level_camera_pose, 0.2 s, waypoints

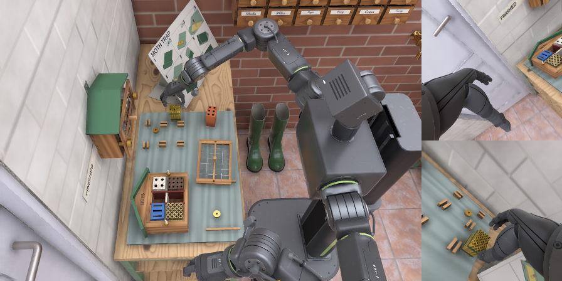R -143 1040 894, 0 100 0, -100 0 -3, 57, tips 12 5 105, 20 74 105, 5 74 105, -8 34 56, -18 33 50. L 3 814 188, 0 100 0, 100 0 4, 81, tips 13 11 103, 20 -89 104, 6 -90 105, -8 -34 56, -18 -33 50. Base. Camera 1953, 1 83 56, 100 -1 0
R464760473500600500400500497057t500500500i500500500m500500500r500500500l500500500 L501703297500600500600500504081t500500500i500500500m500500500r500500500l500500500 B500500500

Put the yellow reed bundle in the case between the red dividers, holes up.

R464761473500600500400500497057 Lr500500501l501500500
